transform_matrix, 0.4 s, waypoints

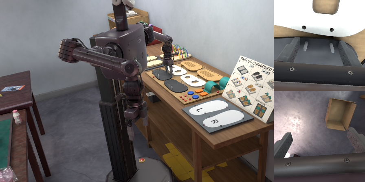R 388 -474 266, 0 0 -100, 0 100 0, 110. L -19 694 31, 0 0 -100, 77 -64 0, 76. Base. Camera 993 -1362 953, -50 76 -42, 86 50 -13
right matrix: -1.000 0.000 -0.002 0.388 0.000 1.000 0.000 -0.474 0.002 0.000 -1.000 0.266; gripper: 0.110
left matrix: 0.635 0.772 0.000 -0.019 0.772 -0.635 -0.002 0.694 -0.002 0.002 -1.000 0.031; gripper: 0.076
base: 0.000 0.000 0.000

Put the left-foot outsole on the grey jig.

right matrix: -1.000 0.000 -0.001 0.388 0.000 1.000 0.001 -0.475 0.001 0.001 -1.000 0.266
left matrix: 0.635 0.773 0.000 -0.019 0.773 -0.635 -0.001 0.694 -0.001 0.001 -1.000 0.031; gripper: 0.046
